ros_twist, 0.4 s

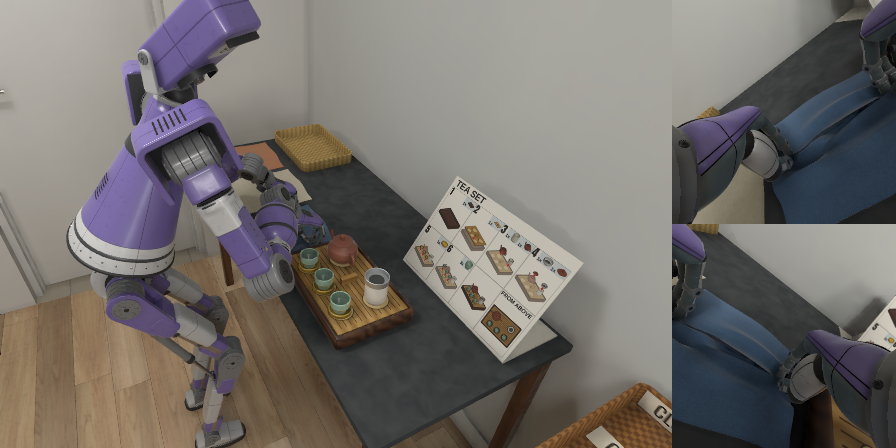R 392 -32 775, 2 0 -100, 100 1 2, 0, tips 15 46 120, 21 57 125, 4 58 123, -12 56 122. L 389 149 775, 3 -1 -100, -100 -2 -3, 0, tips 16 -41 122, 21 -54 125, 4 -55 123, -12 -53 122. Base. Camera -50 -1039 1636, 38 72 -59, 89 -45 3

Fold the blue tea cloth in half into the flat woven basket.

right_twist: {linear: {x: 0.000, y: 0.000, z: 0.004}, angular: {x: 0.00, y: 0.00, z: 0.00}}
right_gripper: {position: 0.000}
right_thumb: {thumb_x: 0.001, thumb_y: 0.003, thumb_z: -0.002}
right_index: {index_x: -0.002, index_y: -0.006, index_z: -0.004}
right_middle: {middle_x: 0.000, middle_y: -0.005, middle_z: -0.001}
right_ring: {ring_x: 0.000, ring_y: -0.003, ring_z: 0.000}
left_twist: {linear: {x: 0.001, y: 0.000, z: 0.005}, angular: {x: 0.00, y: 0.00, z: 0.00}}
left_gripper: {position: 0.000}
left_thumb: {thumb_x: 0.002, thumb_y: -0.007, thumb_z: -0.004}
left_index: {index_x: -0.001, index_y: 0.010, index_z: -0.004}
left_middle: {middle_x: 0.001, middle_y: 0.007, middle_z: -0.002}
left_ring: {ring_x: 0.000, ring_y: 0.009, ring_z: -0.001}
cmd_vel: {linear: {x: 0.000, y: 0.000}, angular: {z: 0.000}}
